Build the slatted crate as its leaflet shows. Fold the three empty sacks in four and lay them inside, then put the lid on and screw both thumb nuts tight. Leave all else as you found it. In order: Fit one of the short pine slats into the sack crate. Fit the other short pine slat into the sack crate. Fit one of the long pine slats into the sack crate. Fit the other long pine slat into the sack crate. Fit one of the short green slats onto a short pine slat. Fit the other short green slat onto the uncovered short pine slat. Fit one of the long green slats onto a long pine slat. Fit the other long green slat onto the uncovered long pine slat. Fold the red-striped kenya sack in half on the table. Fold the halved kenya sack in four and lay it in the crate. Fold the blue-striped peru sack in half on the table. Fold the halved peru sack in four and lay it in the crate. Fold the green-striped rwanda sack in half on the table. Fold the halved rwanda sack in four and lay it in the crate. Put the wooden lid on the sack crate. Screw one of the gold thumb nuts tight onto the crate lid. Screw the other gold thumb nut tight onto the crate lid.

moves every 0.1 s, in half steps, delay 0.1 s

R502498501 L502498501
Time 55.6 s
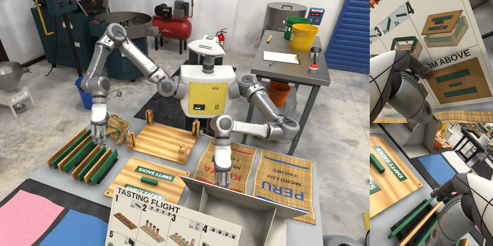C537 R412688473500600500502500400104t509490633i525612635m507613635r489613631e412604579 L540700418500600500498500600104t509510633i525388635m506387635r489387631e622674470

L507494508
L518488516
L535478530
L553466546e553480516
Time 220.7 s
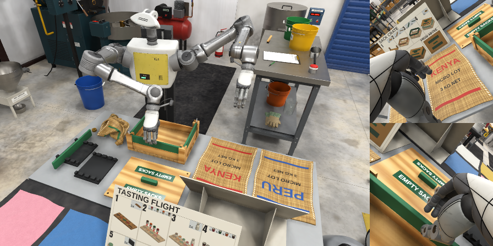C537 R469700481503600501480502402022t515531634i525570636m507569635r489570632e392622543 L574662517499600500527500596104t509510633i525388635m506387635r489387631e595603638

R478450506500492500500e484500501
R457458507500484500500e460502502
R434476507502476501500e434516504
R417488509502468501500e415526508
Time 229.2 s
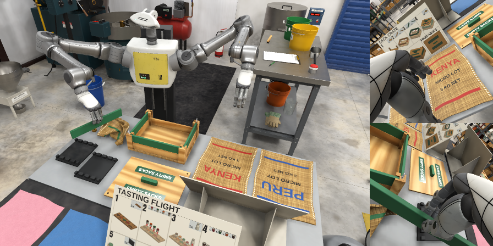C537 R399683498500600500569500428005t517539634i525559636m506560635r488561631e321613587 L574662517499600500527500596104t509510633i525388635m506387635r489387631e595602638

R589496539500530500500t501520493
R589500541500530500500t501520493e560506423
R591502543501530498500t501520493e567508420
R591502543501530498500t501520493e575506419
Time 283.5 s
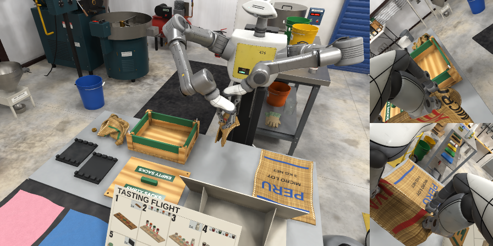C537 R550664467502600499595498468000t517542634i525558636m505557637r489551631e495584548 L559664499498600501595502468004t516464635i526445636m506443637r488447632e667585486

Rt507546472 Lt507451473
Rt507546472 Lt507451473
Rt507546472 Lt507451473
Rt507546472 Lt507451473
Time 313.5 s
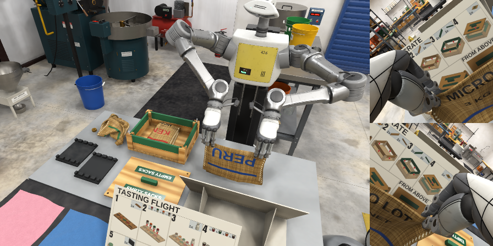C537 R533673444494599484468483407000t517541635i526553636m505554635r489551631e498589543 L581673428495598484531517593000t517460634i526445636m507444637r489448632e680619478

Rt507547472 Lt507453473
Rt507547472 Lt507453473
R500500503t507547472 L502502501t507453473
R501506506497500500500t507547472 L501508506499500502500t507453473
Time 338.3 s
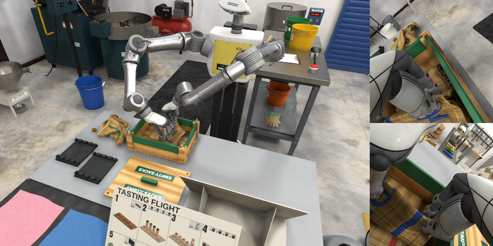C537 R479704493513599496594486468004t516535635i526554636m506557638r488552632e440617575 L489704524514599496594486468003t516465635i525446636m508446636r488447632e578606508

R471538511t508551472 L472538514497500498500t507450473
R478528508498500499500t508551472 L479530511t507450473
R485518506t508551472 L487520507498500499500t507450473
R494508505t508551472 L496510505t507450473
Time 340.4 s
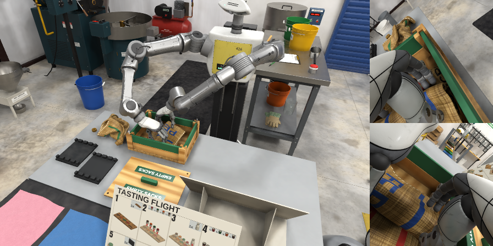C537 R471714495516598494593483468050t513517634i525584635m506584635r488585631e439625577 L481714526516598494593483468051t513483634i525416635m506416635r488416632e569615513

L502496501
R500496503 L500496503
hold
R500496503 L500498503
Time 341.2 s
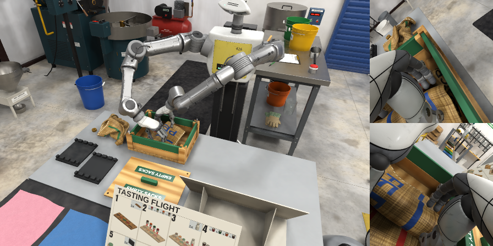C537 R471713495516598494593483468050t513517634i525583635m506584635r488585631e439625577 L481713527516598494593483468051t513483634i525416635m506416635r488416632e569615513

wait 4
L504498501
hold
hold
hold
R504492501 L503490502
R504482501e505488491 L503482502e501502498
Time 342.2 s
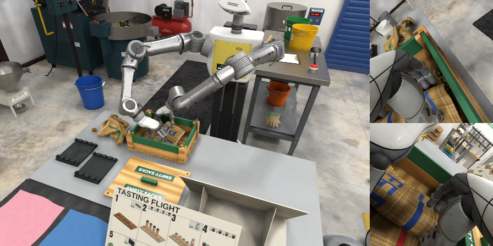C537 R471713495516598494593483468050t513517634i525583635m506584635r488585631e439625577 L481713527516598494593483468051t513483634i525416635m506416635r488416632e569614513

R504470501500500503500e504474495 L504468501500500503500
R504458501501500506500e504470495 L506458502501500506500
R504450501502500507500e504470495 L504448501502500507500
R504448501504500505500 L504446501504500505500
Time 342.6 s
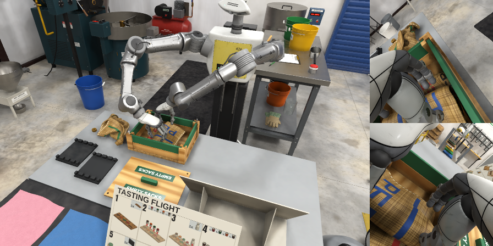C537 R471708495515599495594484468050t513517634i525583635m506584635r488585631e439619578 L481707526514599495594485469051t513483634i525416635m506416635r488416632e571611512

R504448501502500504500 L506444499504500505500
R504448501501500506500 L507448501501500506500
R506450502501502506500 L512450494501500506500
R508454503502506504500 L523454487502498504500
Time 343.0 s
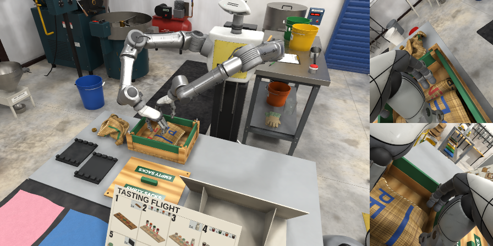C537 R471696495510599496594489468050t513517634i525583635m506584635r488585631e439611579 L481695526510599496594489468051t513483634i525416635m506416635r488416632e575604510

R510462503503514502500 L542464475502498504500
R513470503502522501500 L557472463502496504500
R515476504500528500500 L567476456502496504500
R516480505500532500500 L572478452502496504500
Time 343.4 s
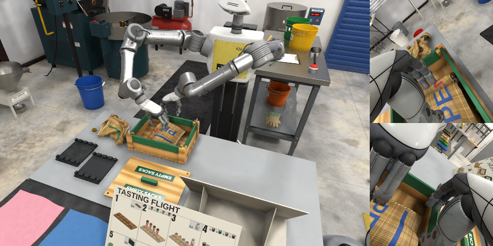C537 R473689496508600496590491457050t513517634i525583635m506584635r488585631e439605582 L490688520507600498595493470051t513483634i525416635m506416635r488416632e585598505

R516480505500534500500 L574478451502496504500
R518482506500534500500 L572478452502496504500
R516482505499534502500 L572478452502496504500
R518484506500532500500 L571478451502496504500
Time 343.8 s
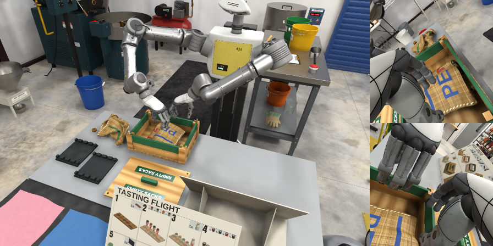C537 R476686496507600495576491436050t513517634i525583635m506584635r488585631e437599588 L505684510503600499596497473051t513483634i525416635m506416635r488416632e602595498

R520484503498532499500 L569480450500496503500
R523490503496532499500 L566482450502496501500
R526494502494534501500 L553486448502496501500
R529498502494534501500 L540492448
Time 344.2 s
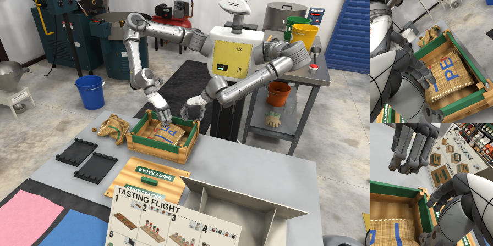C537 R480683497505599491559490420050t513517634i525583635m506584635r488585631e438594591 L518680499500600500597500476051t513483634i525416635m506416635r488416632e619594494

R532498502496532499500 L530498445500496500500
R532498502496532499500 L521498443
R530498500494532501500 L520500442
R530498500494534501500 L521500443500498500500
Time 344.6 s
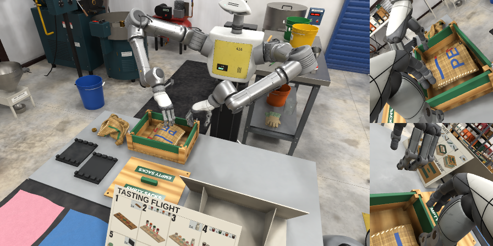C537 R486683496503599487537486408050t513517634i525583635m506584635r488585631e441587590 L524679487500600500598500478051t513483634i525416635m506416635r488416632e627598493

R533496500494534501500e524482468 L523500444500496500500
R533496500494532501500e519492469 L520498445
R529500502494532501500e516504467 L520500445
R530498500494534501500e515508464 L518500443498496499500
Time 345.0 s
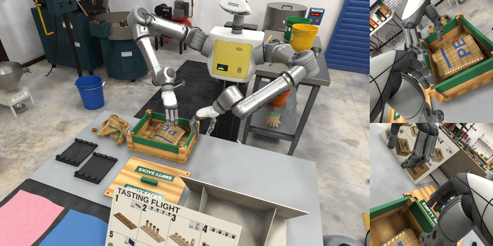C537 R492683496500598483514483402050t513517634i525583635m506584635r488585631e445583584 L528680474500600500598500480051t513483634i525416635m506416635r488416632e630603491

R530500500496534499500e514514463 L520500442
R532498502496532499500e515518461 L520498445499496502500
R530498500494532501500e515524458 L520498445
R530498500494532501500e517530455 L520500445
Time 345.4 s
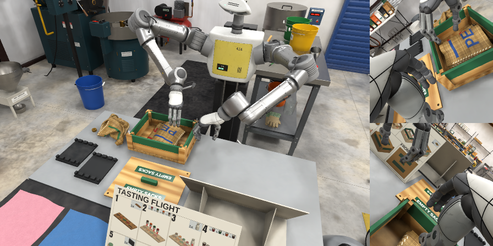C537 R497683495496598480489480403050t513517634i525583635m506584635r488585631e448585578 L532680462500600500598500482051t513483634i525416635m506416635r488416632e631607490

R530498500494534501500e520532452 L520500445498498499500
R530500500494534501500e521532450 L520500445498496499500
R530500500494532501500 L519500446
R527498501494528501500 L518498451500498500500
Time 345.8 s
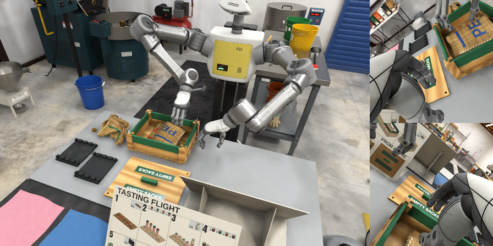C537 R503683495491597478466476409050t513517634i525583635m506584635r488585631e452590569 L536680450500600500599500484051t513483634i525416635m506416635r488416632e630611490

R522498502496520502500 L513498464500498500500
R513498503499514502500 L509498479
R506498502 L503498492
hold
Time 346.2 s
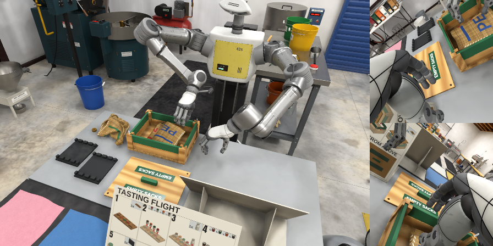C537 R506683495487597477454474415050t513517634i525583635m506584635r488585631e457592561 L538680442500600500599500484051t513483634i525416635m506416635r488416632e627615490

L500498503
hold
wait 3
L499498504
hold
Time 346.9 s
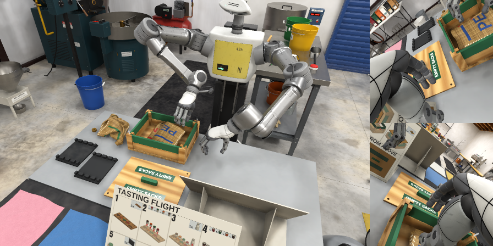C537 R506683495487597477454474415050t513517634i525583635m506584635r488585631e458592561 L538681442500600500599500484051t513483634i525416635m506416635r488416632e627615490

R500500500
hold
hold
B500498500
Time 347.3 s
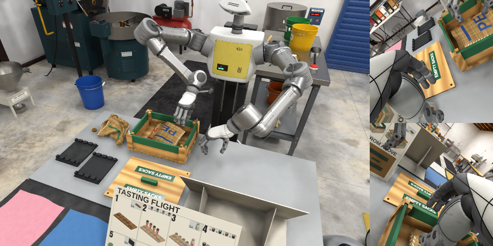C537 R506683495487597477454474415050t513517634i525583635m506584635r488585631e458592561 L538681442500600500599500484051t513483634i525416635m506416635r488416632e627615490

B499493500
R499498504 B498485500
B496476500
R494498505498500499500 B495468500
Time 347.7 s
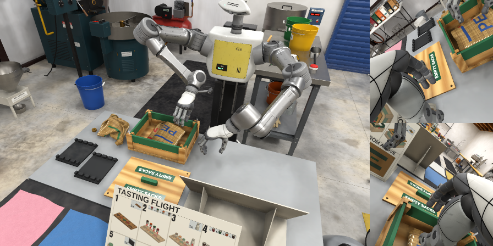C537 R505683495487597478454474415050t513517634i525583635m506584635r488585631e455592562 L536681443500600500599500484051t513483634i525416635m506416635r488416632e624615491

B494460500
B493453500
B492447500
B491442500
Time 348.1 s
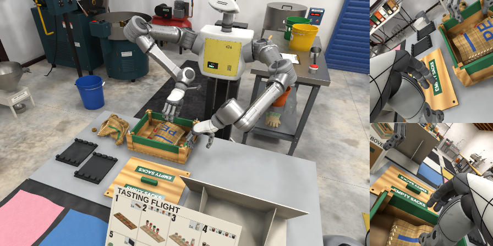C537 R489683504487597477454474415050t513517634i525583635m506584635r488585631e441592570 L521681451500600500599500484051t513483634i525416635m506416635r488416632e609615499

B491433505
B487426508
B484424503
B485425500
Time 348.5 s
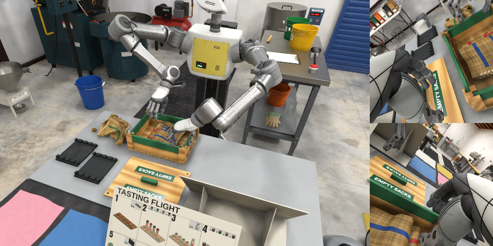C537 R468684513487597478454474415050t513518634i525583635m506584635r488585631e415592585 L499682459499600501599501485051t513483634i525416635m506416635r488416632e589610510

L508510516 B488427499
B492430497
B494433496
B494435496
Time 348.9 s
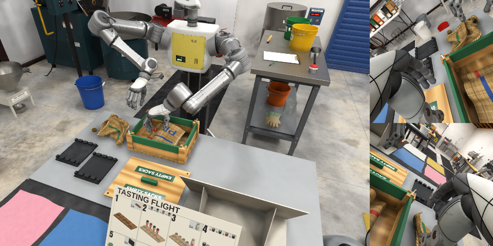C537 R439683532488597477454474415050t513517634i525583635m506584635r488585631e388591601 L471680478500600499599500486051t513483634i525416635m506416635r488416632e564610528

B493437498
L491504531502504497500 B491438500
L494508531 B491441501
L502510537504506498500 B492445501
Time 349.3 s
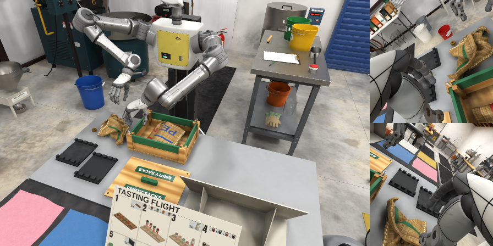C537 R413683544488597477453474416050t513517634i525583635m506584635r488585631e363591614 L445679489500600499599500486051t513483634i525416635m506416635r488416632e539609539

R523494513 L511510571507512498500 B493453500
L505516605511520499500 B493462500
L489532625515526497500 B494470500
L476542626516526495500 B496478499
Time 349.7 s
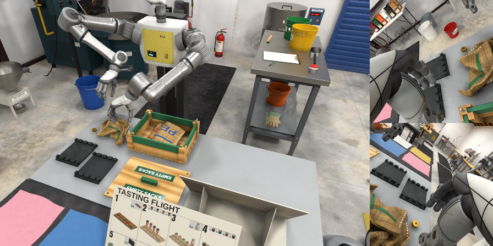C537 R396682554488596476454474415050t513517634i525583635m506584635r488585631e347590621 L429677493499600496600500491051t513483634i525416635m506416635r488416632e526607549

L472540615515524494500 B498486499
L482532598 B499493500
L493524588512518497500
L497520586
